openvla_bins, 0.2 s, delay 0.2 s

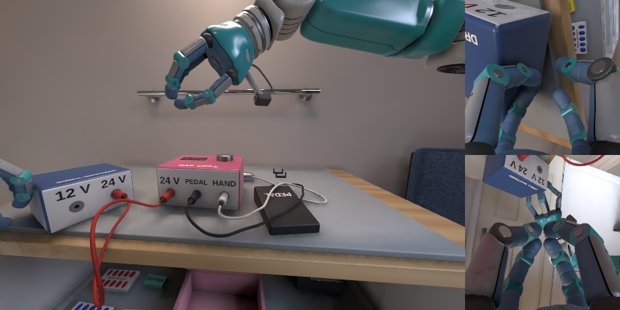R -80 -87 230, -76 65 -1, -23 -29 -93, 8, tips 0 -10 123, 11 0 123, 0 11 123, -11 0 123. L -319 74 223, 20 75 63, 44 51 -74, 34, tips 0 25 123, 11 0 118, 0 -22 122, -25 0 123. Base. Camera 167, 0 -98 -19

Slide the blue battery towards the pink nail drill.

128 128 128 128 128 128 16 128 128 128 128 128 128 128 128 128 128 128 128 131 129 129 127 127 128 79 128 128 128 133 128 128 128 127 128 128 128 128 128 128 128
